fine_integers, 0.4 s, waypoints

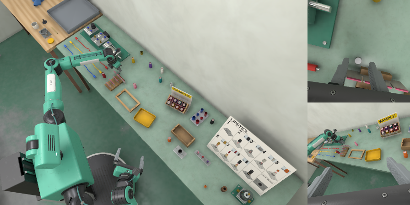R 391 -153 409, 44 79 -43, 70 -60 -39, 110. L 548 617 54, 15 5 -99, 37 -93 1, 40. Base. Camera 443 -468 1490, 14 43 -89, 90 -43 -7
39082,-15269,40856,-20696,-6553,-9989,11000,54766,61701,5382,-30548,-5911,-2376,3954,0,0,0

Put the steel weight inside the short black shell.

39067,-15305,40854,-20686,-6553,-10000,11000,54793,61580,968,-30553,-5914,-2391,3954,10,-24,-3
